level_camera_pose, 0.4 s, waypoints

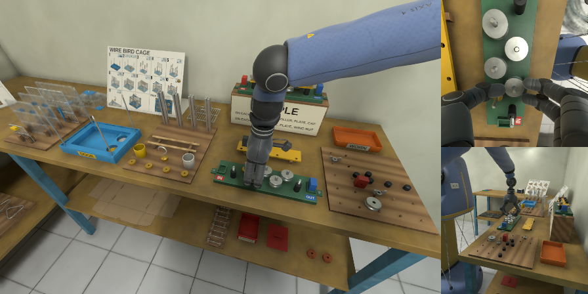R 109 507 426, -1 100 0, -27 0 -96, 29, tips 0 -28 160, 15 24 160, -15 23 161. Camera 544, 0 67 74, 100 0 0
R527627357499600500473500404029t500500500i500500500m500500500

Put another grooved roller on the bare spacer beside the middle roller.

R527628357499600500473500404014t500504498i500497499m500497499
